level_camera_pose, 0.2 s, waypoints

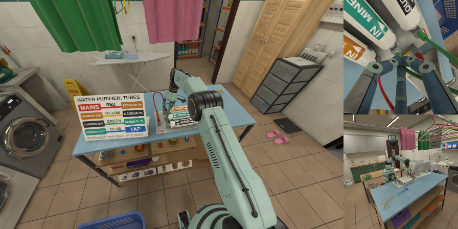R -28 567 595, -24 95 -20, -79 -32 -53, 1, tips 0 -7 148, 5 3 147, -11 8 148. Base. Head -12 46. Camera 686, 0 72 70, 100 0 0
R493642399476595480421468447001t500500500i500500500m500500500 B500500500 E500500

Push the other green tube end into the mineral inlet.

R492643399476595479421468447012t500519488i480489485m522486485 B501500500
